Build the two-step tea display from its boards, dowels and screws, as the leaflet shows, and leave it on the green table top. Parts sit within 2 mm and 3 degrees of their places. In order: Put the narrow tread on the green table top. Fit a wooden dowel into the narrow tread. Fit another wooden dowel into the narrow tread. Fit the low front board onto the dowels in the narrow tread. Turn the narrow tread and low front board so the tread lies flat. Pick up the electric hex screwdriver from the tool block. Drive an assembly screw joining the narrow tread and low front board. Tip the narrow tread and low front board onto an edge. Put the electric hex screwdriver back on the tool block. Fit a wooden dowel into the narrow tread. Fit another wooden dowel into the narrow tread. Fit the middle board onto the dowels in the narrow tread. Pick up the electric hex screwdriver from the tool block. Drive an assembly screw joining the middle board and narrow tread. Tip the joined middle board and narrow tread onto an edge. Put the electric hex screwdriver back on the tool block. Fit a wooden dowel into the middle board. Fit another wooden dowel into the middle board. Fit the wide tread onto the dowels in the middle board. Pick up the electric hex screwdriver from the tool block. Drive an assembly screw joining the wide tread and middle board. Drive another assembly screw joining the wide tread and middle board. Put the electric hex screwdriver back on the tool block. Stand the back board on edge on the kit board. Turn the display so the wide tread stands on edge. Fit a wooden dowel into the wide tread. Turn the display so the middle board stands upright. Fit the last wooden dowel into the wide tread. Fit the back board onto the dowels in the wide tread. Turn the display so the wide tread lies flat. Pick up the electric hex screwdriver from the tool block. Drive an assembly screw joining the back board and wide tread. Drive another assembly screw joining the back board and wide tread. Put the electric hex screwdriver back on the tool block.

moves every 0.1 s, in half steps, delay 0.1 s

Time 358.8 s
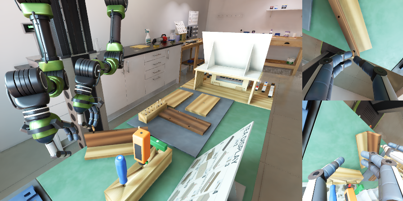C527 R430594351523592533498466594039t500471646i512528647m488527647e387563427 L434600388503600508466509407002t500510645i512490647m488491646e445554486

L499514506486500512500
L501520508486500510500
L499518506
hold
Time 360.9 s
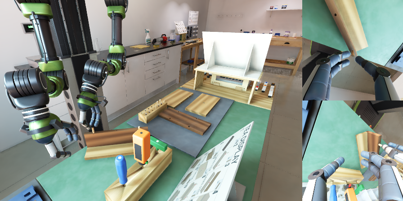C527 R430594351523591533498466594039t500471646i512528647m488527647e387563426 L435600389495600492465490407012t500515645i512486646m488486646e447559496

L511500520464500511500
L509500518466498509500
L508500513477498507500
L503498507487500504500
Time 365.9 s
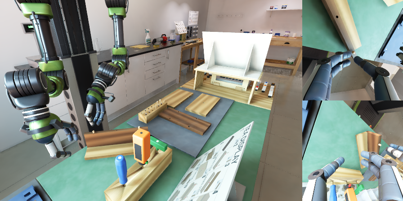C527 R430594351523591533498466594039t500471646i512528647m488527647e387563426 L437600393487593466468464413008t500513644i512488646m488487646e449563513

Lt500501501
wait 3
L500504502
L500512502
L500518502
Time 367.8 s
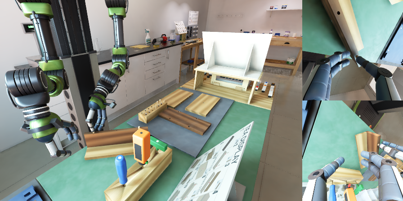C527 R430594352523592533498467594039t500471646i512528647m488527647e387563426 L437607392487592462468460414014t500517644i512486646m488486646e449563514

L501546508
Lt500497503
hold
Lt500496503
L501542508t500499502i500497500m500497500
L499522504t500499502
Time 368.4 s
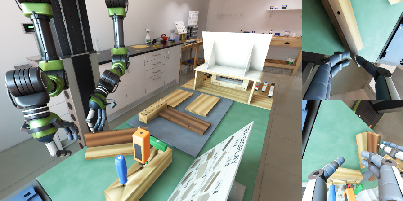C527 R430594352523592533498467594039t500471646i512528647m488527647e387563426 L437607392486591461468459415014t500517645i512486646m488486646e449564515

R506502503502502500500t500501500i500499500m500498500 L500494502t500502502i500495500m500495500
R525502536507512497500t500505499i500496499m500495499 L499464504t500512502i500488500m500488500
R547502576513524496500t500501500i500499500m500499500 L503436509502502498500t500524501i500481500m500480500
R561500606517530493500i500499500 L513410532492504499500t500530499i500475500m500475500
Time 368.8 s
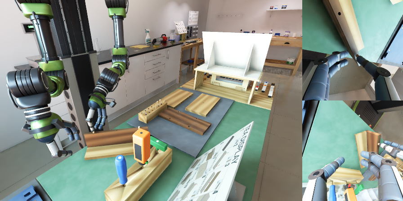C527 R431594353524591534500465594037t500472645i512527647m488526647e387564427 L437606393487593465468463413023t500520647i512480646m488480646e449564514

R567500618517534493500t500499500 L525402562486506500500t500527498i500473500m500473500
R567500618519534493500m500501500 L534402582482508501500t500525498i500472500m500472500
R570502614519534493500 L540406583480508501500t500524499i500473500m500473500
R568504612520534491500 L548412580480508499500t500520499i500477499m500477499
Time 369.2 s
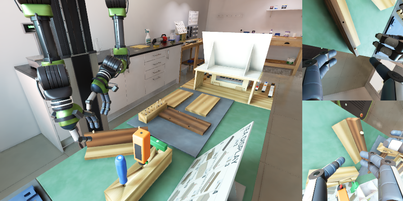C527 R445594375536585537519454587036t500473645i512526647m488526647e383565440 L441587403485589457464455418097t500558646i512444647m488444647e449565527

R568506610520534491500 L555416579480508499500t500513499
R566506611522534491500 L562424582482506497500
R568504612522534491500 L568430583484504496500i500499500m500499500
R568504614520532491500 L576438585489502494500
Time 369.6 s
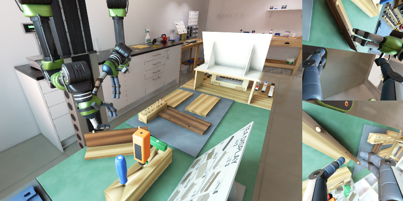C527 R456595393547580538532444577036t500473645i512526647m488526647e378565445 L450573415484584448461447425126t500575645i512426646m488426646e447565536

R568502614519532493500 L582444583491500495500
R568504614519534493500 L587454582495496495500
R570504614522534491500 L590460583499494496500
R568504614522534491500 L592468583503492496500
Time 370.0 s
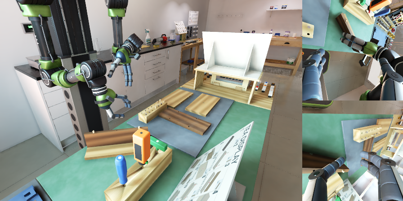C527 R469596413558573536544435562036t500473645i512526647m488526647e373565448 L465563430486581443459443429126t500575645i512426646m488426646e442564543

R568504614520532491500 L594474583505490497500
R568504614520532491500 L596480584507486497500
R570504614520534491500 L596482584509484497500
R570502614522534491500 L596486584510482500500
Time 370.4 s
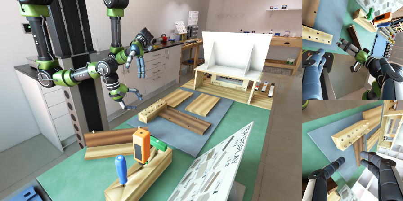C527 R482597433569566530552426543036t500473645i512526647m488526647e371564446 L482558445491582443463445426126t500575645i512426646m488426646e438564540

R570502614522534491500 L596490584512480502500
R569504616522532491500 L598496584514478502500
R571504616520532491500 L598500584516478504500
R569502616519532493500 L598502584517476507500
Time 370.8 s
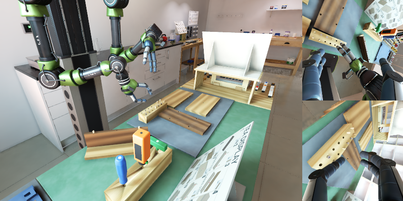C527 R495597453578559522555419522036t500473645i512526647m488526647e376565443 L499556460497585448472449419126t500575645i512426646m488426646e441565534

R569502616519532493500 L599506582517472507500
R569502616522532491500 L601512580517470507500
R571502616522532491500 L602518576519468509500
R569502616522534491500 L602522572519466511500
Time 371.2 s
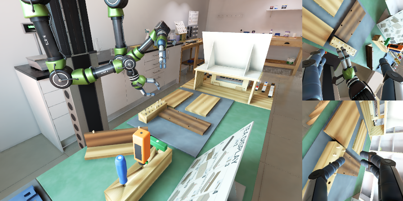C527 R509598476585553510553415498036t500473645i512526647m488526647e391564447 L520558476501590457491458410126t500575645i512426646m488426646e454565529

R566502609519532493500 L603528568519464511500
R545500576513520496500 L604536562519464509500
R521498538507508497500 L605542557521464509500
L604548548521462509500
